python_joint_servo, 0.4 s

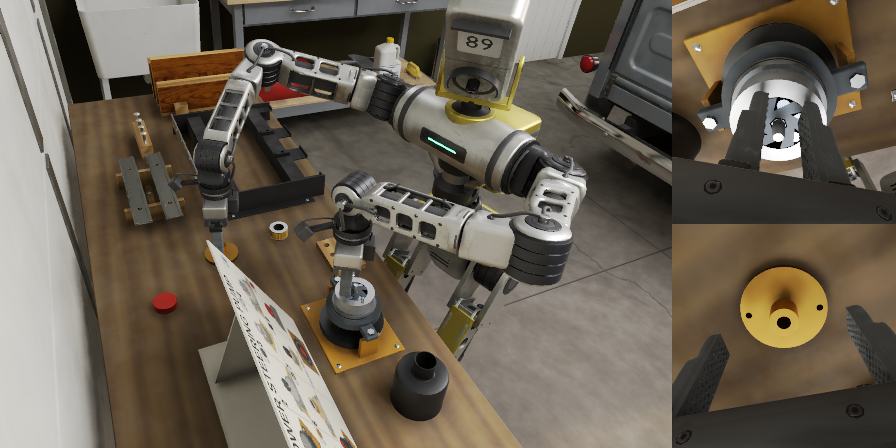R joints 108 46 -123 90 -77 71 -108, 488 -273 56, 0 0 -100, -56 -83 0, 89. L joints 103 25 -99 102 101 -84 29, 411 58 125, 0 0 -100, -73 -68 0, 24. Torso joints 393. Base. Camera 913 547 828, -54 -57 -63, -76 65 6
right.servo_j([1.892, 0.809, -2.150, 1.575, -1.339, 1.234, -1.881])
right.gripper.move(0.089)
left.servo_j([1.806, 0.440, -1.727, 1.786, 1.770, -1.474, 0.499])
left.gripper.move(0.024)
torso.move(0.393)
base.move(0.000, 0.000, 0.000)

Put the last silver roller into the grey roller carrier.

left.servo_j([1.867, 0.312, -1.680, 1.827, 1.842, -1.486, 0.668])
